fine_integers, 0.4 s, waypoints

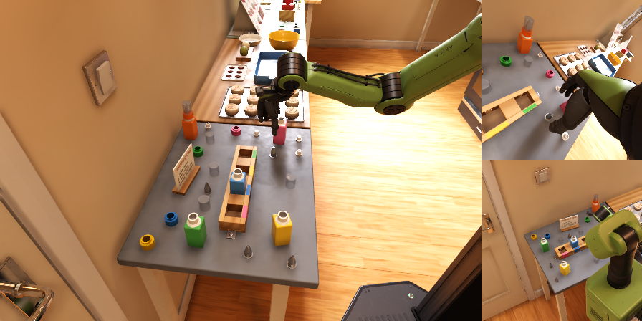R 483 -432 134, -3 8 -100, 21 -97 -8, 70, tips 15 4 125, 23 89 125, 6 89 125, -10 40 66. Base. Camera 633 327 657, -6 -75 -65, -99 10 -2
48308,-43226,13436,-30440,-3275,302,6973,1484,434,12451,2348,8943,12546,641,8871,12486,-1006,4009,6595,0,0,0

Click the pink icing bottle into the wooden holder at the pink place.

44061,-49616,13294,-31027,3392,127,7079,1481,352,12477,2345,8963,12545,631,8933,12473,-1004,4009,6606,-2,0,1
